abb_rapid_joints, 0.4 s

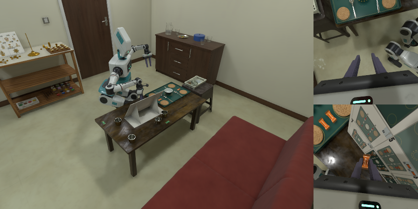R joints 61 87 -58 128 85 -87 41, 360 -367 104, 14 0 -99, 0 -100 0, 24. L joints 108 90 -82 129 108 -95 -3, 335 329 218, 18 -19 -97, -71 -71 0, 45. Torso joints 27. Base. Camera 663 -1952 1245, -7 80 -59, 99 10 2
T_ROB_R: MoveAbsJ [60.7,86.8,-57.9,128.3,85.5,-87.0,40.8], vmax, fine, tool0;
T_ROB_R: g_MoveTo 23.8;
T_ROB_L: MoveAbsJ [107.8,90.1,-81.7,129.3,108.0,-94.8,-2.5], vmax, fine, tool0;
T_ROB_L: g_MoveTo 44.7;
Set_torso [27.1];
Set_base [0.0,0.0,0.0];

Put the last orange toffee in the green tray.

T_ROB_R: MoveAbsJ [60.7,86.4,-57.9,128.2,85.3,-87.2,41.0], vmax, fine, tool0;
T_ROB_R: g_MoveTo 0.3;
T_ROB_L: MoveAbsJ [107.7,90.2,-81.6,129.2,108.0,-94.8,-2.8], vmax, fine, tool0;
Set_base [0.0,0.0,6.0];
